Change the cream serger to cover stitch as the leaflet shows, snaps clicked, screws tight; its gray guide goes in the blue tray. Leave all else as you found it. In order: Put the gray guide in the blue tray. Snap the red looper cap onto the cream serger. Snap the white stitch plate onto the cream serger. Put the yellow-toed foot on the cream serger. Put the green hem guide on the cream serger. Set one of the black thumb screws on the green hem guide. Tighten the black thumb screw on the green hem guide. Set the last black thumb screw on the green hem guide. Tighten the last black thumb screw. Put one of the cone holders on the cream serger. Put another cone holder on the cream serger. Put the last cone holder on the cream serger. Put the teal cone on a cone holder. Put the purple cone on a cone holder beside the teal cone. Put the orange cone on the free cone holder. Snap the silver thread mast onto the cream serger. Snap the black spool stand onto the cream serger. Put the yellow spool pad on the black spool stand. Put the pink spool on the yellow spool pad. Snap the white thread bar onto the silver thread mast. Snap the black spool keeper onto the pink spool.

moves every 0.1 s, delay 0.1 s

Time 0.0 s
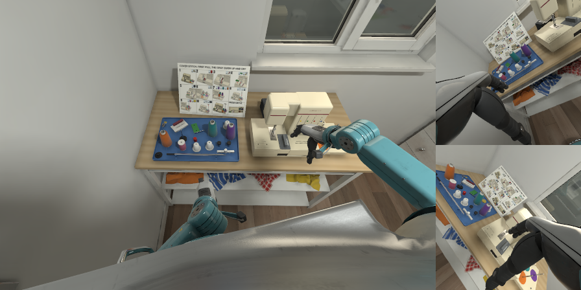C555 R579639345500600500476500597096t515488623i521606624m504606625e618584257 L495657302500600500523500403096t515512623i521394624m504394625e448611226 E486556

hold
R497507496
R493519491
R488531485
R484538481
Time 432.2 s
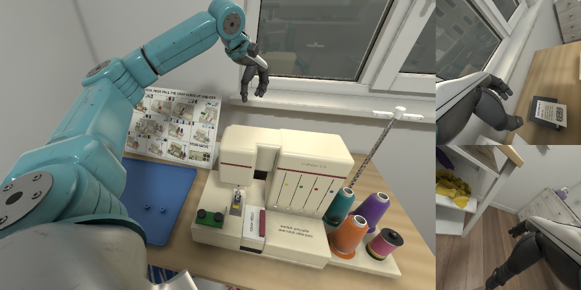C537 R609664198500600500579500562096t515488623i521606624m504606625e547595129 L528552389500600500425500434050t515485624i524421625m506421626e448533349 E552537

hold
hold
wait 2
L501500499
hold
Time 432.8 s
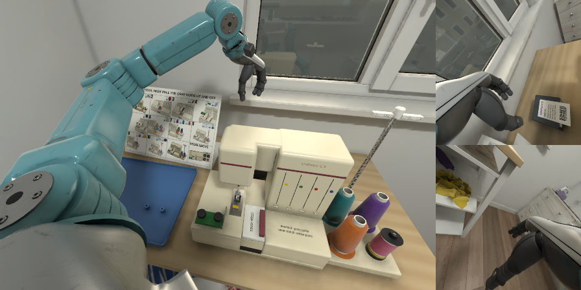C537 R609664198500600500579500562096t515488623i521606624m504606625e547595129 L528552389500600501425500434050t515485624i524421625m506421626e448533349 E552537

hold
hold
hold
hold
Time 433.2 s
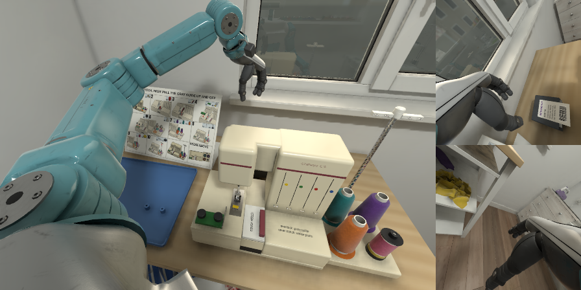C537 R609664198500600500579500562096t515488623i521606624m504606625e547595129 L528552389500600501425500434050t515485624i524421625m506421626e448533349 E552537

hold
hold
hold
hold
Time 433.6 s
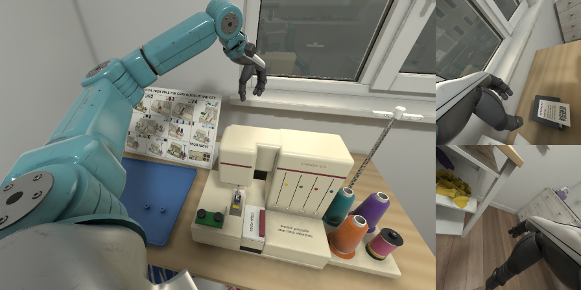C537 R609664198500600500579500562096t515488623i521606624m504606625e547595129 L528552389500600501425500434050t515485624i524421625m506421626e448533349 E552537

done
